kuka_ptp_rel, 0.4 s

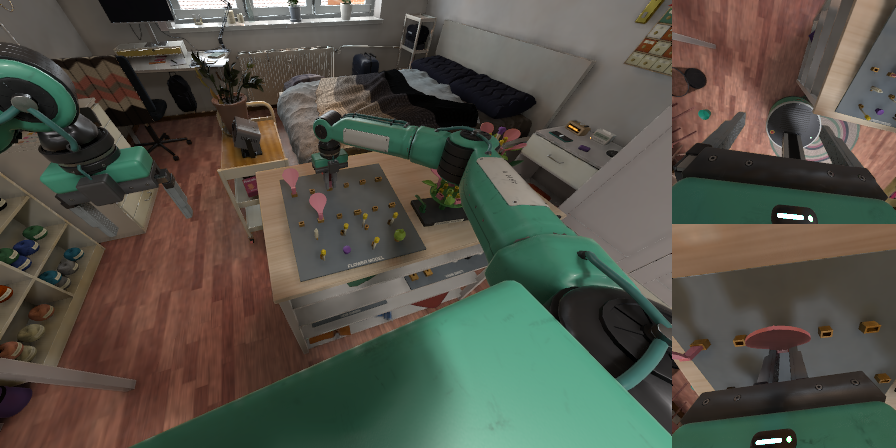R joints 82 32 -88 69 86 -87 38, 726 -231 922, -5 0 -100, -2 -100 0, 15. L joints 104 46 -84 115 -75 100 -108, 503 192 1142, 0 0 -100, 0 -100 0, 110. Torso joints 655. Base. Camera 139 -18 1444, 60 -24 -76, -36 -93 1

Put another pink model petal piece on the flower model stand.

R: PTP_REL {A1 5.93, A2 13.36, A3 0.44, A4 13.14, A5 2.65, A6 -5.16, A7 -24.24}
R: GRIP(9.4)
L: PTP_REL {A1 -0.05, A2 -0.05, A3 -0.03, A4 -0.22, A5 -0.03, A6 0.01, A7 -0.18}
